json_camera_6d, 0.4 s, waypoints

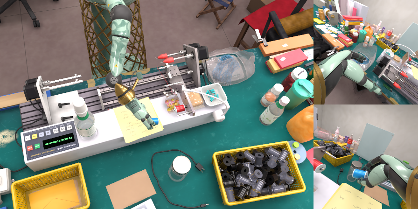R -22 59 1090, 43 47 77, 37 68 -63, 20, tips 13 23 105, 18 55 105, 3 55 105. L 170 -473 1280, -46 89 9, -88 -44 -16, 81, tips 13 10 103, 18 -89 104, 3 -89 105. Camera 1212, 8 -45 -89
{"right": {"position": [-0.022, 0.059, 1.090], "rotation": [0.821, -0.558, -0.120, 0.371, 0.682, -0.631], "gripper": 0.020, "thumb": [0.013, 0.023, 0.105], "index": [0.018, 0.055, 0.105], "middle": [0.003, 0.055, 0.105]}, "left": {"position": [0.170, -0.473, 1.280], "rotation": [0.102, 0.152, -0.983, -0.884, -0.439, -0.160], "gripper": 0.081, "thumb": [0.013, 0.010, 0.103], "index": [0.018, -0.089, 0.104], "middle": [0.003, -0.089, 0.105]}}

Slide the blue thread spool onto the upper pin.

{"right": {"position": [0.037, 0.051, 1.101], "rotation": [0.665, -0.600, -0.445, 0.331, 0.771, -0.545], "gripper": 0.005, "thumb": [0.015, 0.039, 0.100], "index": [0.017, 0.044, 0.102], "middle": [0.004, 0.051, 0.104]}, "left": {"position": [0.170, -0.473, 1.280], "rotation": [0.102, 0.150, -0.983, -0.885, -0.438, -0.159], "gripper": 0.081, "thumb": [0.013, 0.010, 0.103], "index": [0.018, -0.089, 0.104], "middle": [0.003, -0.089, 0.105]}}
